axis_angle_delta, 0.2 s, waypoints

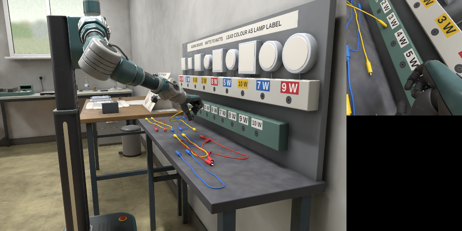R 474 -201 874, 46 7 -88, 59 71 37, 11, tips 17 29 107, 18 65 107, 7 44 74, -10 40 66, -22 39 60. Base. Camera 124 -1269 1085, 22 96 -18, 97 -23 -3

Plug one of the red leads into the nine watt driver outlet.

position: -0.7 -6.0 -0.1; rotation: -0.16 0.33 -0.93 11.2; gripper: 1.1; thumb: 0.0 0.0 -0.1; index: 0.0 0.0 0.0; middle: 0.0 0.0 0.0; ring: 0.0 0.0 0.0; little: 0.0 0.0 0.0
base: 0.0 0.0 0.0
